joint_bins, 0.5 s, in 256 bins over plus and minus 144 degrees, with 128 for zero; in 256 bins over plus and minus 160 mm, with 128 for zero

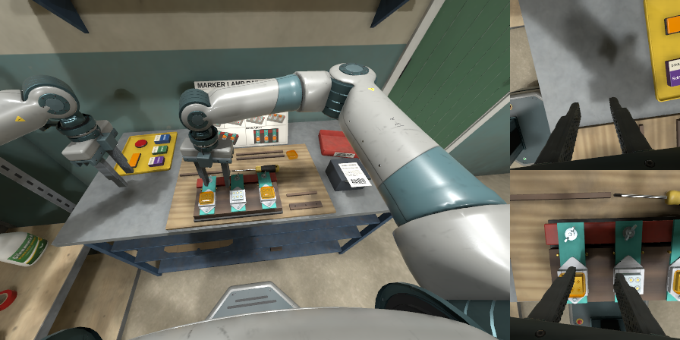R joints 94 7 -92 106 93 -87 109, 482 81 122, 0 0 -100, -18 -98 0, 59. L joints 87 64 -79 117 -88 98 -38, 517 369 148, 0 0 -100, 100 -1 0, 45. Torso joints 631. Base. Camera 132 -5 573, 65 -8 -75, -11 -99 0

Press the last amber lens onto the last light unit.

129 139 127 127 129 128 135 117 128 128 128 128 128 128 128 89 124 128 128 128
